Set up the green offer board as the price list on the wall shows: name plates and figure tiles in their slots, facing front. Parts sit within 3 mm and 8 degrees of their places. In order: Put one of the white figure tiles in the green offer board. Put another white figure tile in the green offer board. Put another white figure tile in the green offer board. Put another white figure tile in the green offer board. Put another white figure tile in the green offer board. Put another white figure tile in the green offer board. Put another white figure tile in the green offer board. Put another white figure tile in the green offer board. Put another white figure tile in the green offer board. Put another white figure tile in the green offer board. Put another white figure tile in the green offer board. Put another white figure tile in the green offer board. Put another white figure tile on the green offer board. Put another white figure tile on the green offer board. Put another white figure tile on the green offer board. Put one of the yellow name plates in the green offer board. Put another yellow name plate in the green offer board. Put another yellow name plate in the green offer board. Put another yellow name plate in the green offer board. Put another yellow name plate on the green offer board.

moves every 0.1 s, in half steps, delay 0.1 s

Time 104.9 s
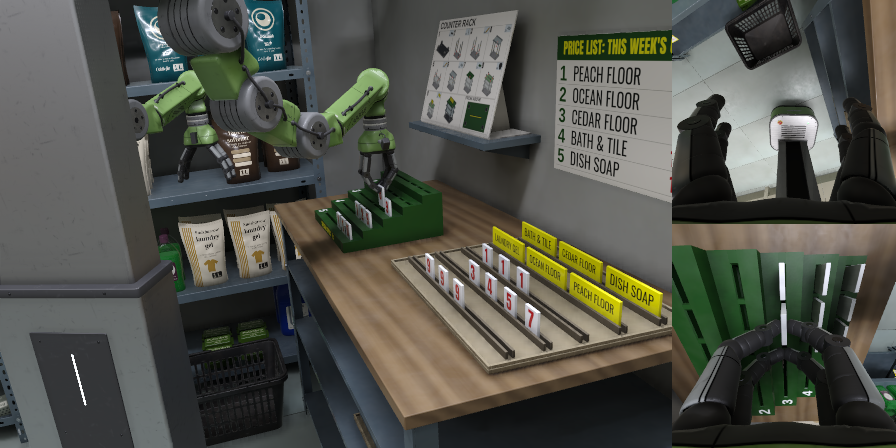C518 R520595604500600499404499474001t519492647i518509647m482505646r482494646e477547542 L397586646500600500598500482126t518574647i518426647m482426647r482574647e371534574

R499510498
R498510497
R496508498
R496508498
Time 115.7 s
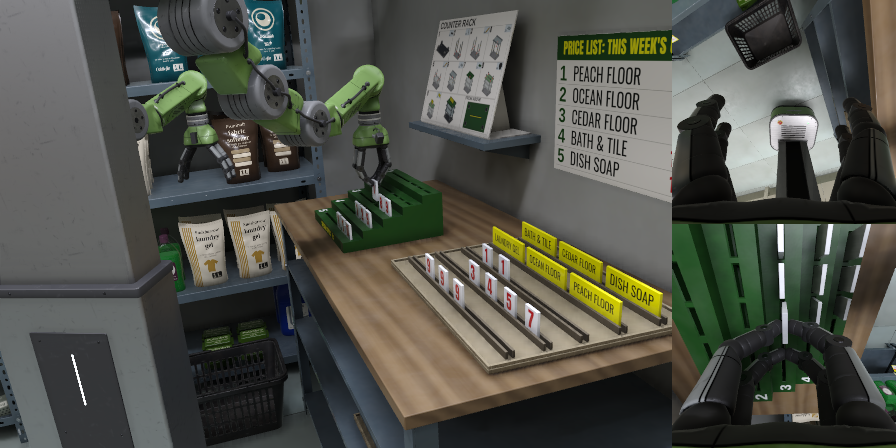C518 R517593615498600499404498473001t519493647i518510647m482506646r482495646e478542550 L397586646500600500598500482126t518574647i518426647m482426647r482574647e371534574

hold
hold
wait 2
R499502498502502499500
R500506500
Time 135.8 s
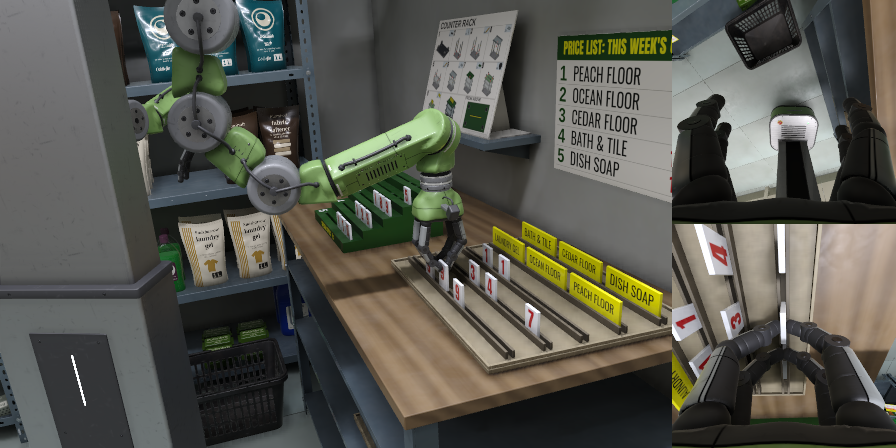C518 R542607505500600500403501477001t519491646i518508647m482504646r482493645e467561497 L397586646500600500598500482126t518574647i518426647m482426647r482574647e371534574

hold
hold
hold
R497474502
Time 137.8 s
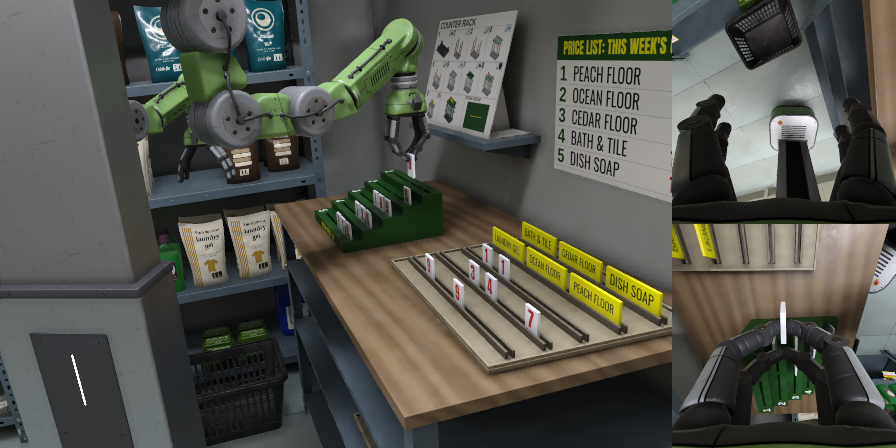C518 R535567577499600499403499476001t519491646i518508647m482504646r482493645e482531528 L397586646500600500598500482126t518574647i518426647m482426647r482574647e371535574

R489490604
R488508603
R489528594
R491546573
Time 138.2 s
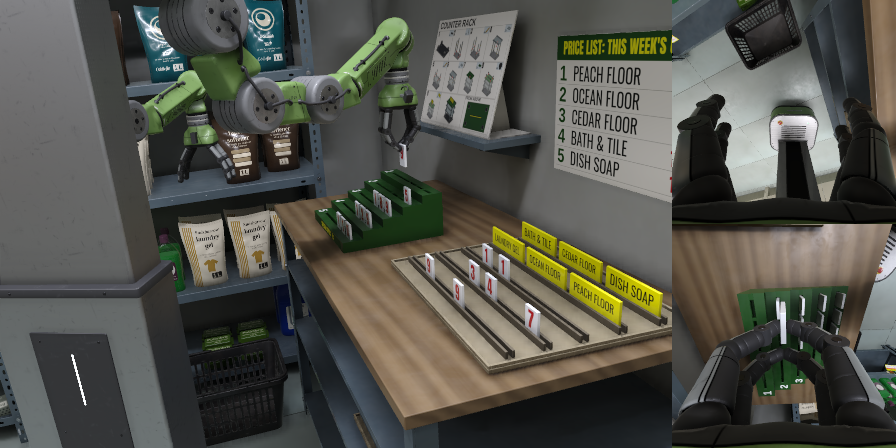C518 R533569599499600498403498475001t519491646i518508647m482504646r482493645e487530544 L397586646500600500598500482126t518574647i518426647m482426647r482574647e371535574

R492556547
R494554526
R498546511503498498500
R500540503
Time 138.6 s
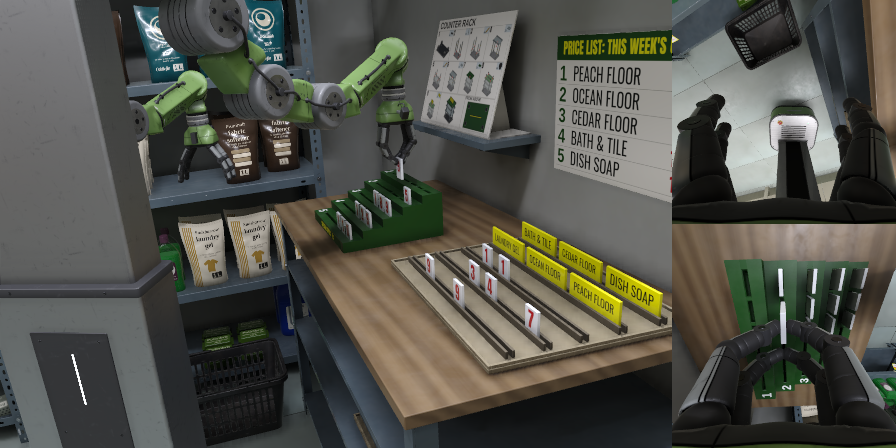C518 R533580607499600499403499474001t519491646i518508647m482504646r482493645e487534548 L397586646500600500598500482126t518574647i518426647m482426647r482574647e371535574

R497534500
R497528500
R497524500
R497514500
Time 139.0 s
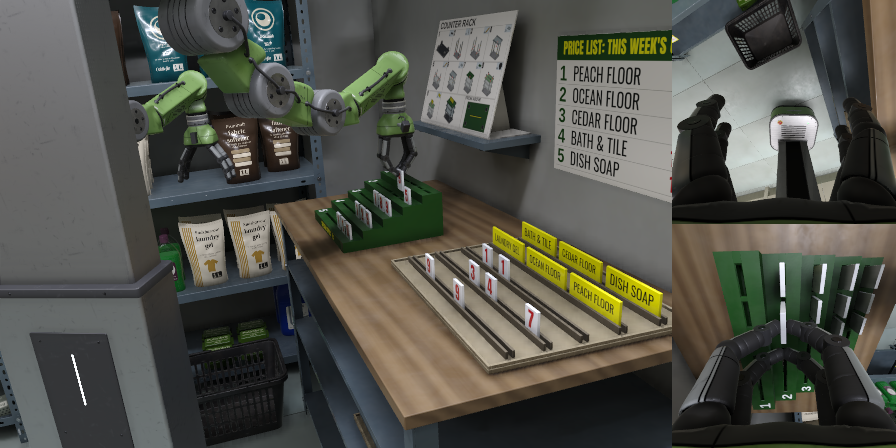C518 R533587608499600499403499474001t519491646i518508647m482504646r482493645e486537548 L397586646500600500598500482126t518574647i518426647m482426647r482574647e371535574

R496506498
R496500495
Re500464500
Re501462502
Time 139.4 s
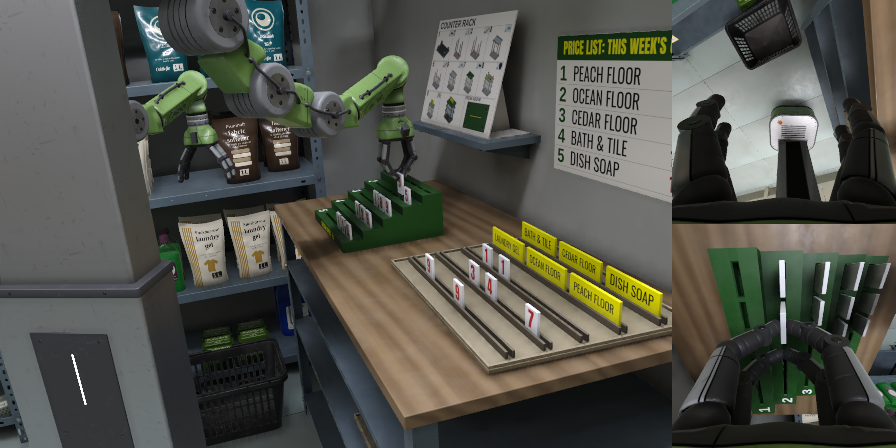C518 R533588608499600499403499474001t519491646i518508647m482504646r482493645e486538547 L397586646500600500598500482126t518574647i518426647m482426647r482574647e371535574

Re501460502
Re501460502
Re500460503
hold
Re501462502
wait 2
R496498498
R496504498
R496508498
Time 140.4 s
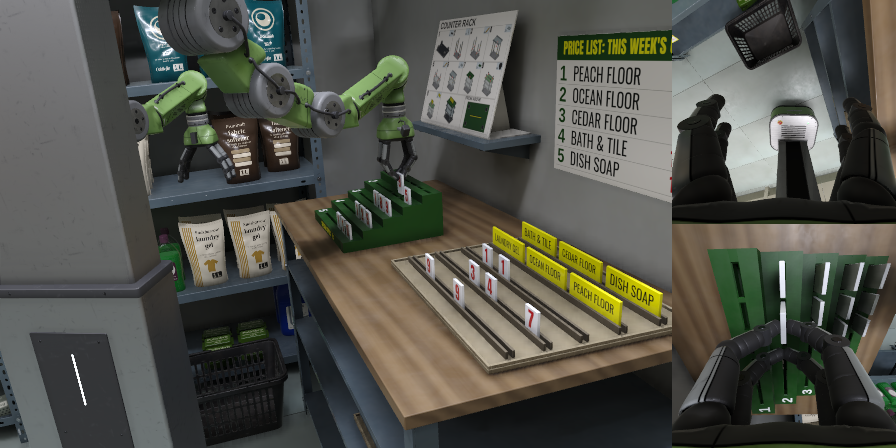C518 R532589608499600499403499474001t519491646i518508647m482504646r482493645e486538547 L397586646500600500598500482126t518574647i518426647m482426647r482574647e371535574

R496508498
R496508498
R496508498500500503500
R498508497
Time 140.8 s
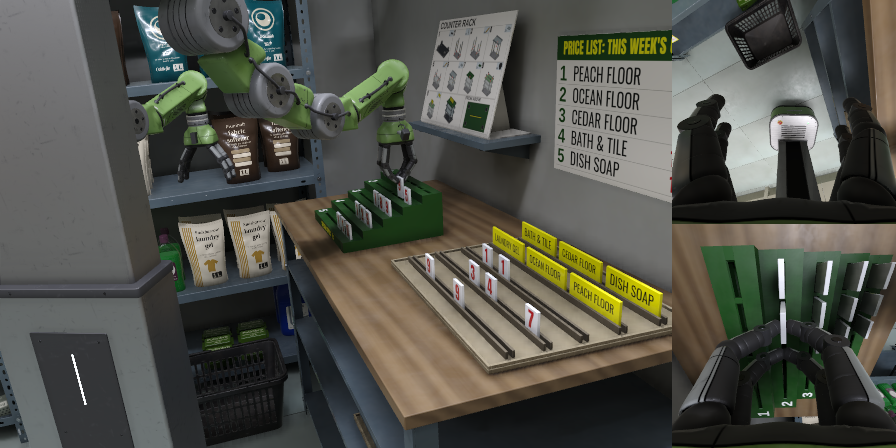C518 R532591608499600499404498474001t519491646i518508647m482504646r482493645e486538547 L397586646500600500598500482126t518574647i518426647m482426647r482574647e371535574

R498510497500500500500
R496510498
R496508498
R498508497
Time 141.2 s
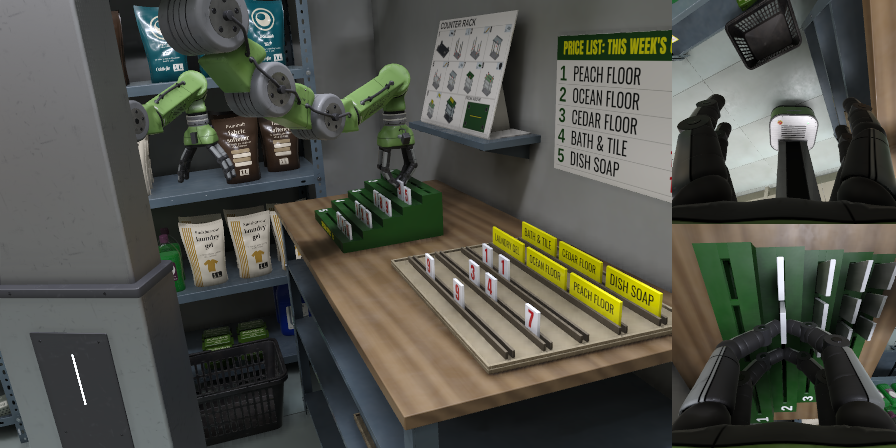C518 R532593608498600499404498474001t519491646i518508647m482504646r482493645e486539547 L397586646500600500598500482126t518574647i518426647m482426647r482574647e371535574

R498508497
R498506497
hold
hold
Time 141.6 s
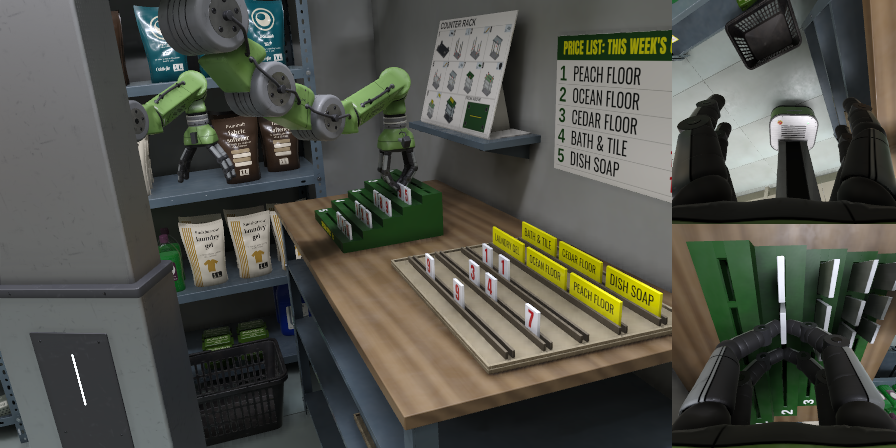C518 R532595608499600499404498474001t519491646i518508647m482504646r482493645e486539547 L397586646500600500598500482126t518574647i518426647m482426647r482574647e371535574

Rt500508497i500488495m500490496r500510496
R496498498t500503499i500496499m500497499r500503499
R496496498t500499500i500501500m500501500r500499500
R498496497t500499500i500501500r500499500
R498496497t500498500i500502500m500502500r500498500
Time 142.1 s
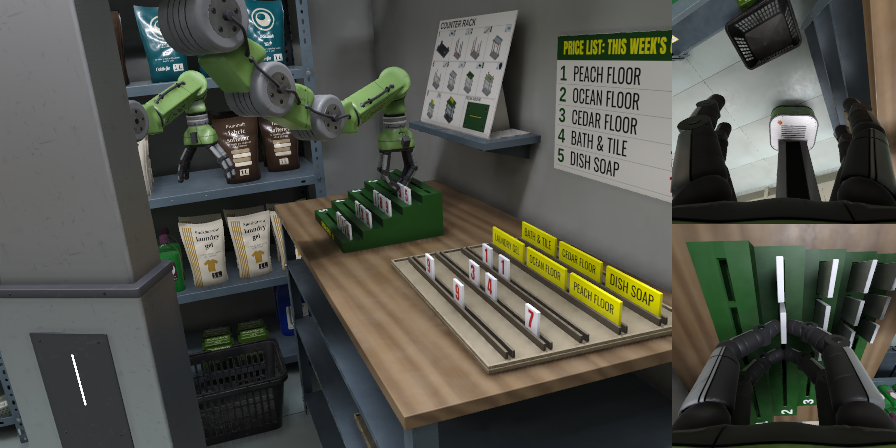C518 R532595607498600499404498474004t519489647i518510647m482506646r482492646e486539547 L397586646500600500598500482126t518574647i518426647m482426647r482574647e371535574

R498492497t500498500i500502500m500502500r500498500
R498472497t500494500i500507500m500507500r500494500
R500450493i500506499m500508500r500494500
R511446467m500508500r500494500
R521456438
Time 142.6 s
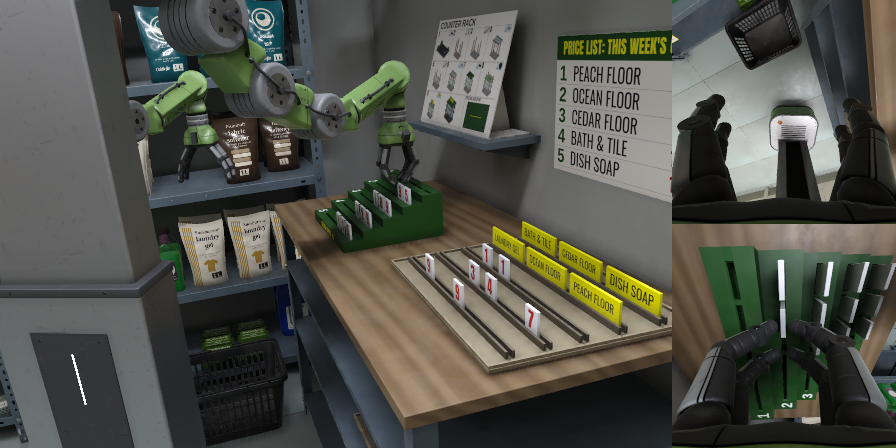C518 R533588607499600499404499474015t519484647i518515647m482513646r482487646e486538546 L397586646500600500598500482126t518574647i518426647m482426647r482574647e371535574

R532480415500502500500r500498501
R540504402
R541518396
R539520397
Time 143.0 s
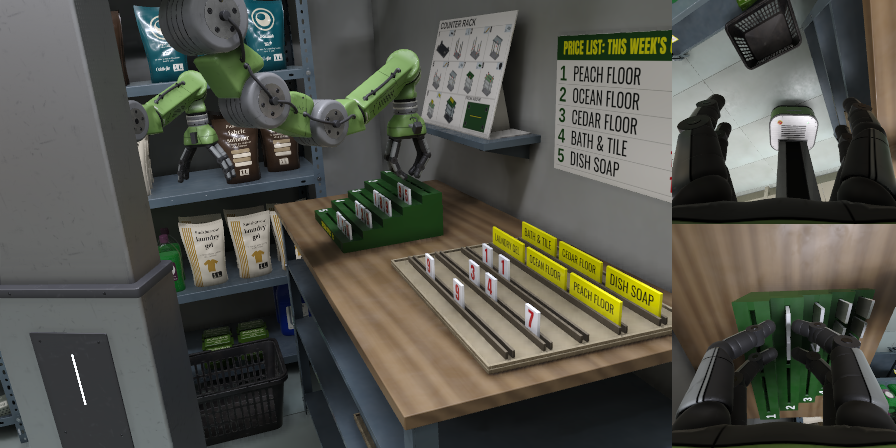C518 R541586588499600500403499475017t519483647i518517646m482516646r482484647e488543534 L397586646500600500598500482126t518574647i518426647m482426647r482574647e371535574

R539520400
R539520400500502500500
R540520399
R540520399
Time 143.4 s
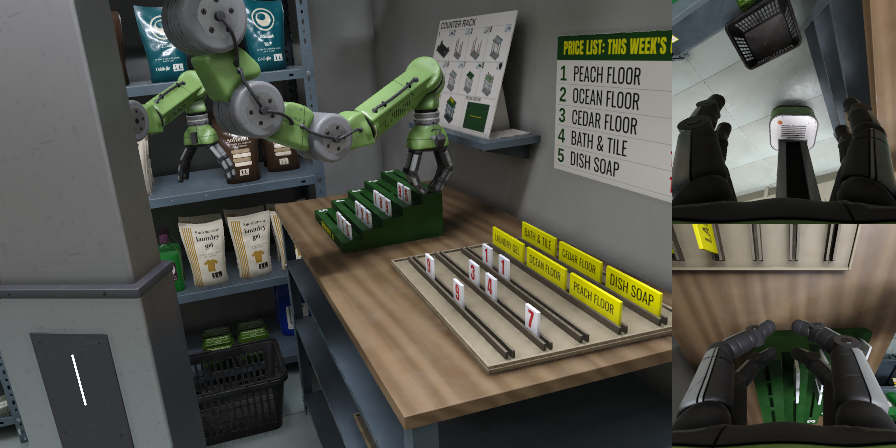C518 R550591567498600500403499475017t519483647i518517646m482516646r482484647e489548523 L397586646500600500598500482126t518574647i518426647m482426647r482574647e371535574

R540518399499502498500
R539520400
R539520400
R540518399
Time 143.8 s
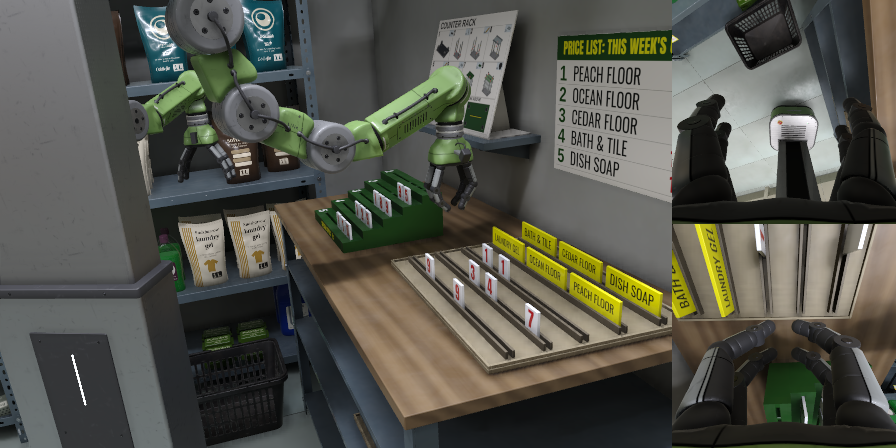C518 R559595545499600500403499476017t519483647i518517646m482516646r482484647e491550514 L397586646500600500598500482126t518574647i518426647m482426647r482574647e371535574

R539518400
R539520400499502498500
R538518406
R534516414
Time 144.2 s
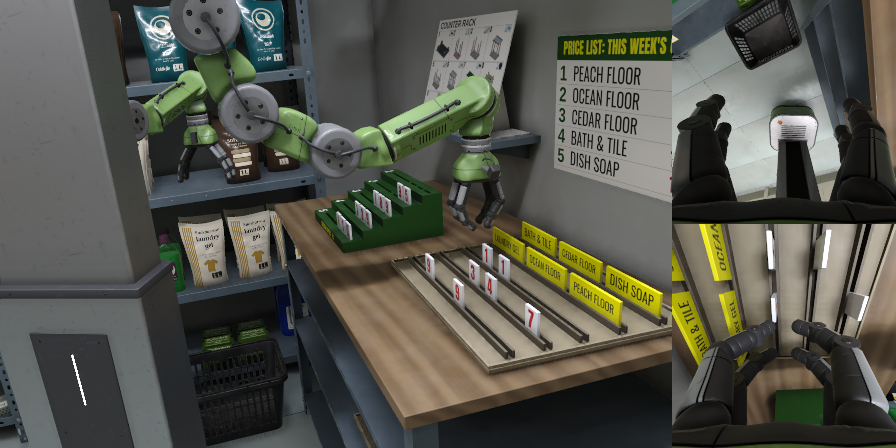C518 R568600524499600500403499477017t519483647i518517646m482516646r482484647e495550506 L397586646500600500598500482126t518574647i518426647m482426647r482574647e371535574

R525516435
R513518456
R505510479
R500504493
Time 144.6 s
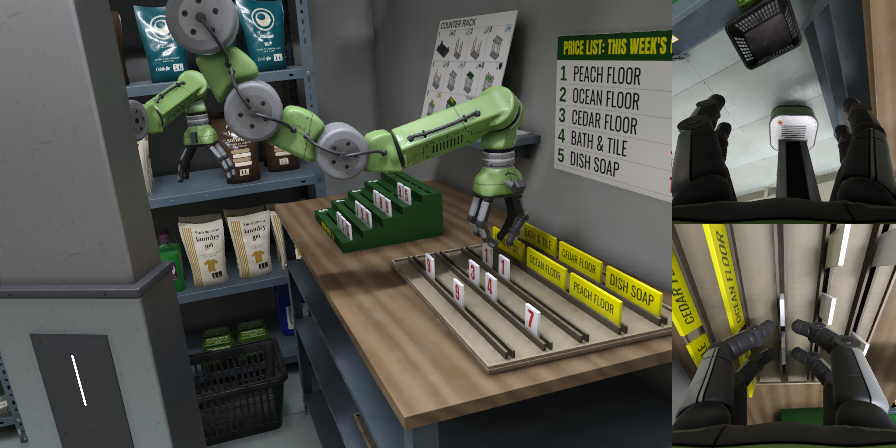C518 R573604512499600500403499477017t519483647i518517646m482516646r482484647e497550502 L397586646500600500598500482126t518574647i518426647m482426647r482574647e371535574

hold
hold
hold
R499504498
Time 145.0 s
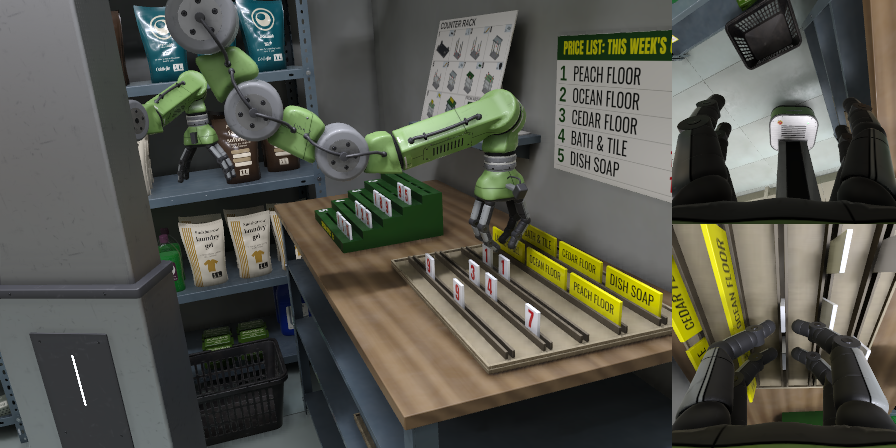C518 R573604512499600500403499477017t519483647i518517646m482516646r482484647e497550502 L397586646500600500598500482126t518574647i518426647m482426647r482574647e371535574

R499512498502502499500
R499524498
R499532498t500503500i500498500m500498500r500503500
R497526500t500505500i500495500m500496500r500506500
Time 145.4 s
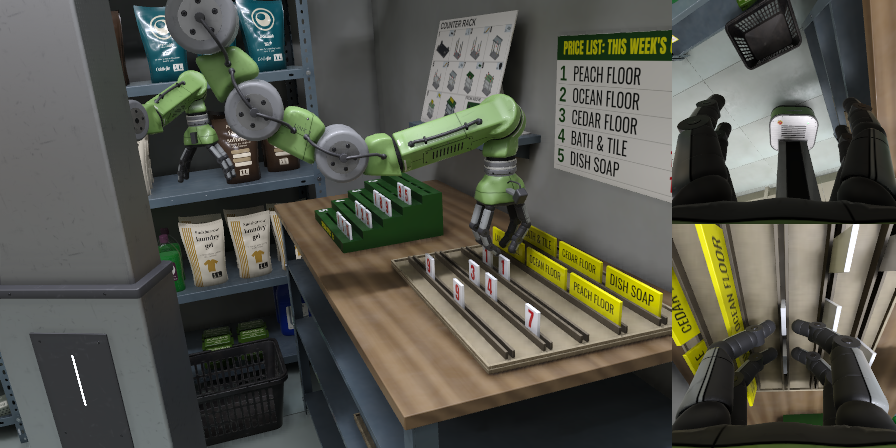C518 R574608512500600500403500478017t519483647i518517646m482516646r482484647e497551502 L397586646500600500598500482126t518574647i518426647m482426647r482574647e371535574

R497516500t500505500
R496508498t500505500i500495500m500496501r500506500
Rt500505500i500495500m500496501r500506500
Rt500505500i500495500m500495500r500506500
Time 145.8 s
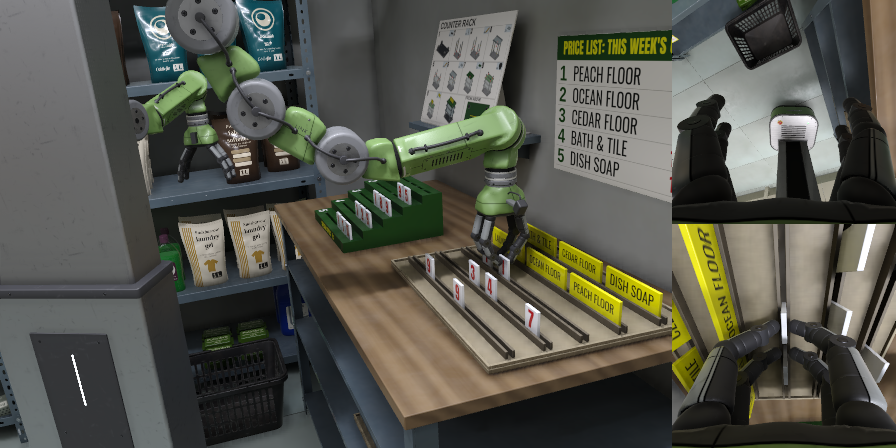C518 R573612512500600500402500478006t519489647i518511647m482512647r482490647e497552502 L397586646500600500598500482126t518574647i518426647m482426647r482574647e371535574

R499498498i500498500m500494500r500505500
Rt500500499i500500499m500494499
Rt500505498i500493497m500494498r500506497
Rt500509496i500487494m500490494r500511494
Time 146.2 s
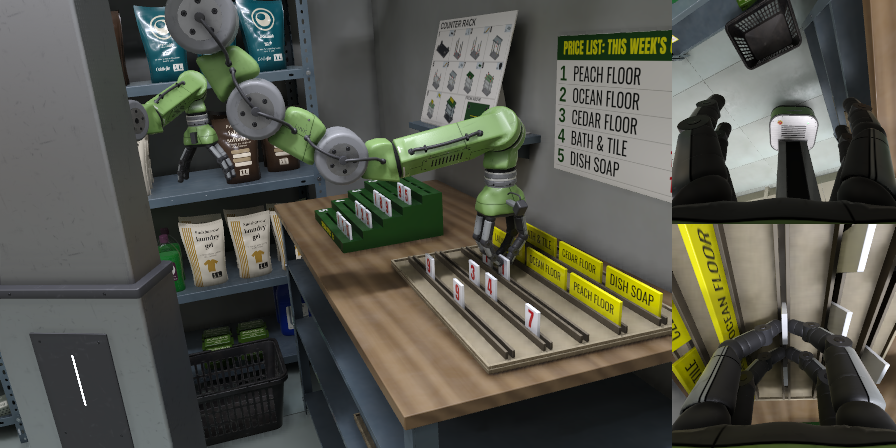C518 R574612512500600500403500478004t519491647i518511647m482507647r482494648e497552502 L397586646500600500598500482126t518574647i518426647m482426647r482574647e371535574

R497496500t500512495i500483493m500486492r500516491
R497488500
R497478500r500514493
R498464497
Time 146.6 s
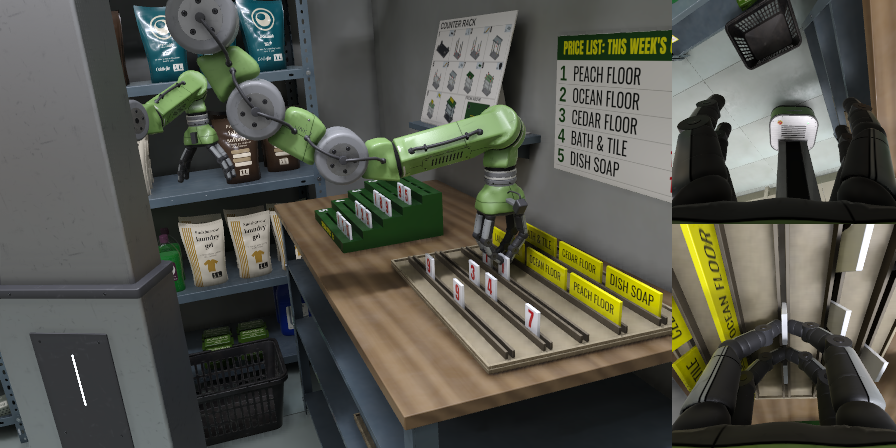C518 R574610512500600500403500478001t519493647i518509646m482507646r482496646e497551502 L397586646500600500598500482126t518574647i518426647m482426647r482574647e371535574

R496458498
R499470498
R499488498
hold
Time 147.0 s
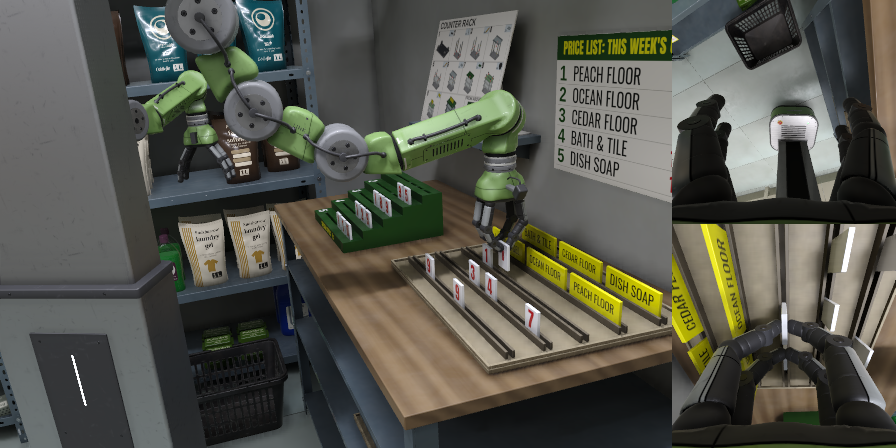C518 R574605512500600500403500478001t519493647i518509646m482507646r482496646e497550502 L397586646500600500598500482126t518574647i518426647m482426647r482574647e371535574

hold
hold
R495474504
R491450511
R484432529499498498500
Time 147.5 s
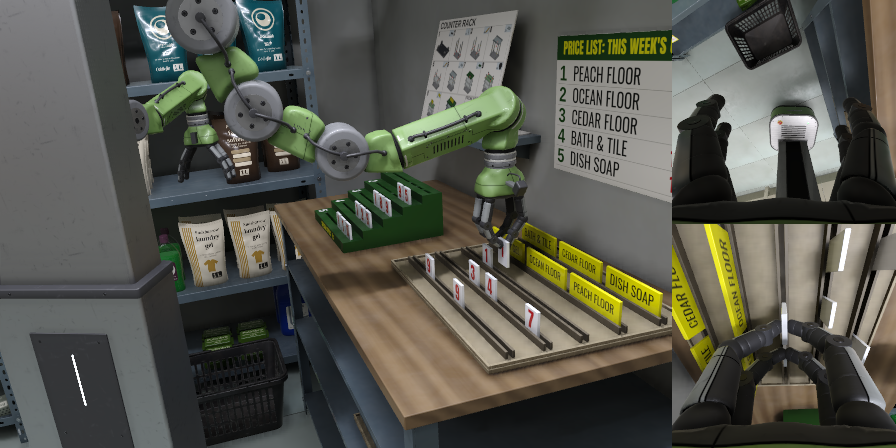C518 R573600513500600501402500478001t519493647i518509647m482507646r482496646e497549502 L397586646500600500598500482126t518574647i518426647m482426647r482574647e371535574

R475428550
R469432572
R462444584
R460456591
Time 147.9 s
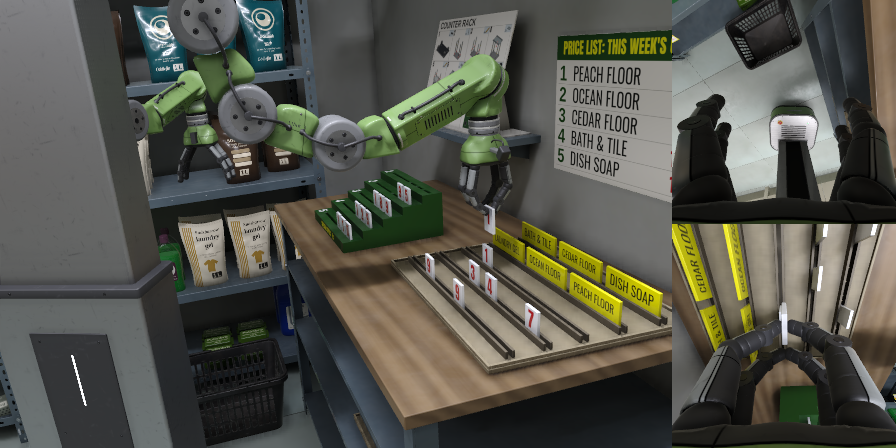C518 R567586527501600500403501477001t519493647i518509647m482507646r482496646e495546508 L397586646500600500598500482126t518574647i518426647m482426647r482574647e371535574

R459464594
R459466597501498502500
R458466595
R458466595
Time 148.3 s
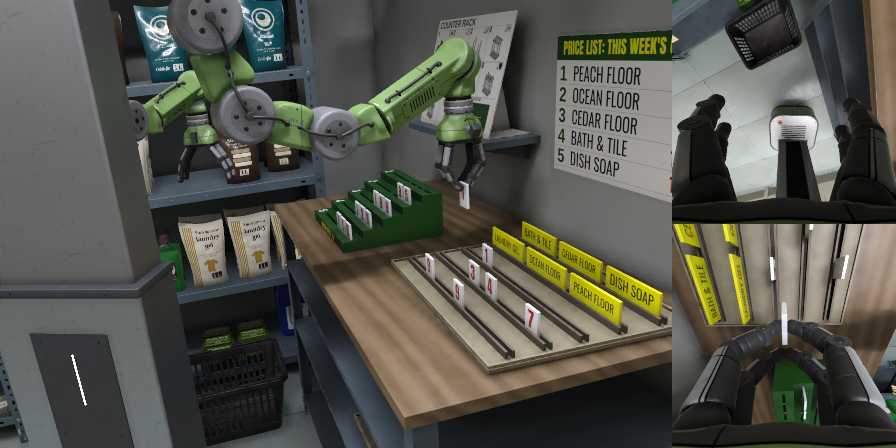C518 R559579548500600500403500476001t519493647i518509647m482507646r482496646e492542517 L397586646500600500598500482126t518574647i518426647m482426647r482574647e371535574

R458466595
R458464595
R457464593
R458464592
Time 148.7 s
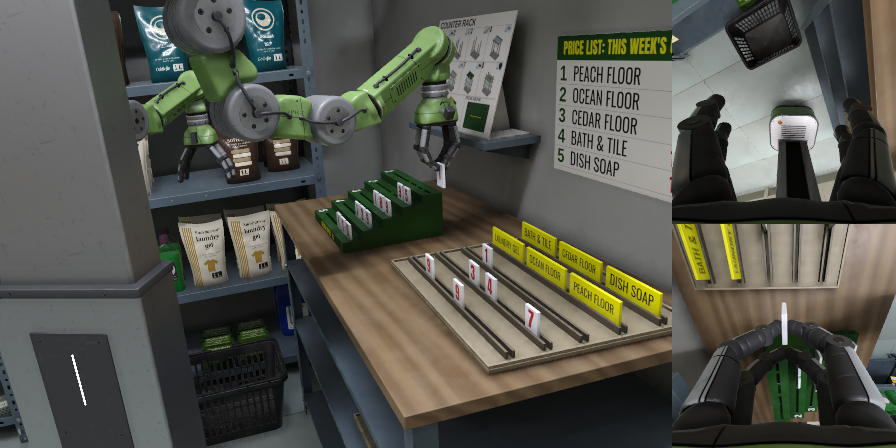C518 R550572569500600500403500476001t519493647i518509646m482507646r482496646e491537527 L397586646500600500598500482126t518574647i518426647m482426647r482574647e371535574

R458466595501498502500
R458470595
R458474595
R456482596
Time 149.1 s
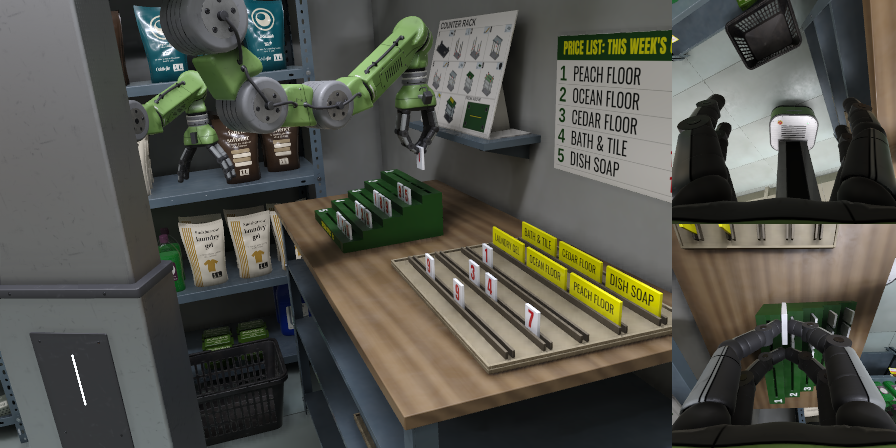C518 R541566590499600499403499475001t519493647i518509646m482507646r482496646e490531539 L397586646500600500598500482126t518574647i518426647m482426647r482574647e371535574

R456492596
R458512592
R461532585502498499500
R468548568
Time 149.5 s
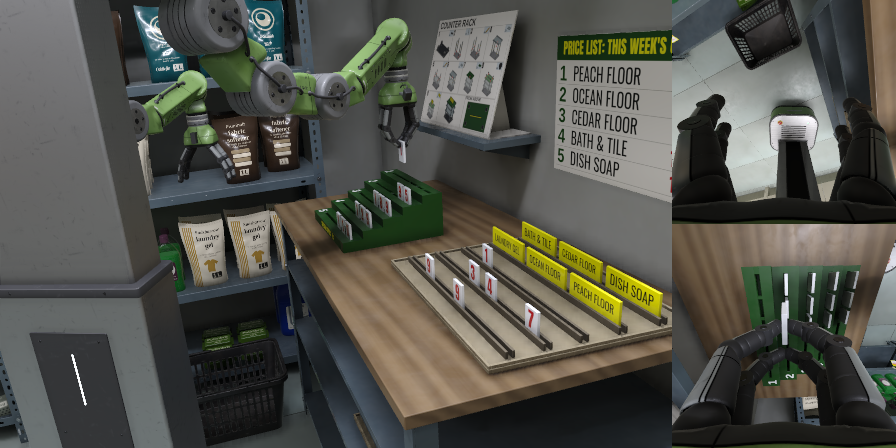C518 R533569610499600499403499475001t519493647i518509646m482507646r482496646e489529552 L397586646500600500598500482126t518574647i518426647m482426647r482574647e371535574

R477556544
R486554522
R493546510
R497540502
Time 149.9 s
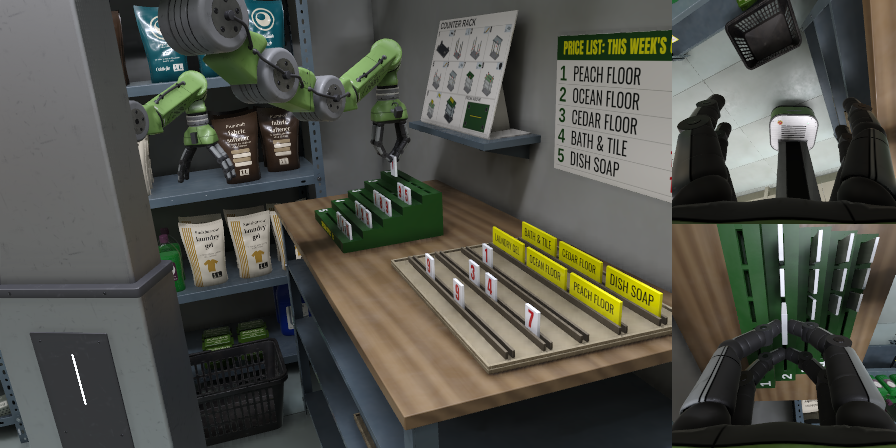C518 R530580618499600499403499474001t519493647i518509646m482507646r482496646e487531555 L397586646500600500598500482126t518574647i518426647m482426647r482574647e371535574

R496534501
R496530498500498500500
R497522500
R496514498
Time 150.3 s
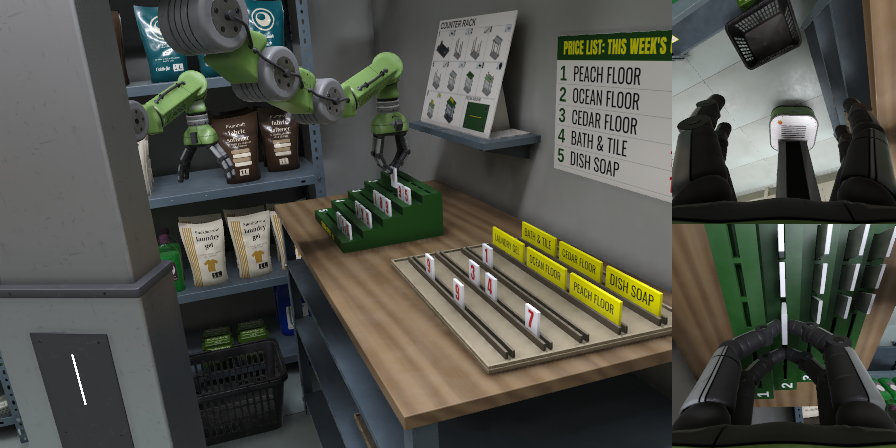C518 R530587618499600499404499474001t519493647i518509646m482507646r482496646e487532555 L397586646500600500598500482126t518574647i518426647m482426647r482574647e371535574

R496504498
hold
hold
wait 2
R498500497
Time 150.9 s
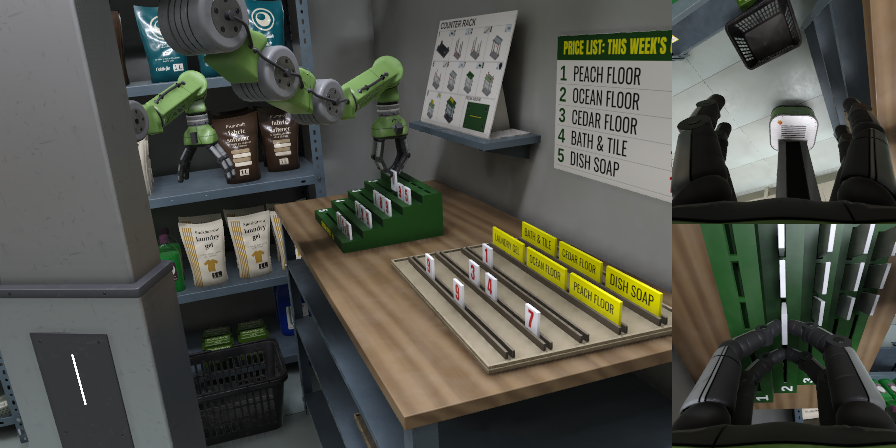C518 R530588619499600499404499474001t519493647i518509646m482507646r482496646e486532555 L397586646500600500598500482126t518574647i518426647m482426647r482574647e371535574

R499504496
R499508496502502499500
R499508496
R496508495
